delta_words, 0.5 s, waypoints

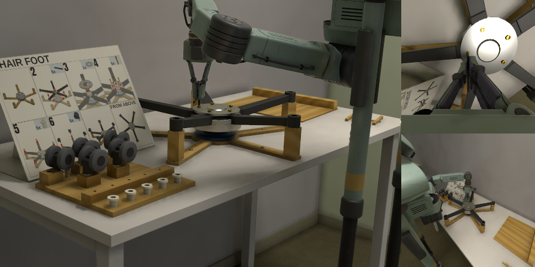R 5 374 1813, 0 100 0, 99 0 -17, 4. Base. Camera 513, 1 26 96, 100 -3 0

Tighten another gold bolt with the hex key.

R left 11 away 7 cw 41 close 4 B500500500
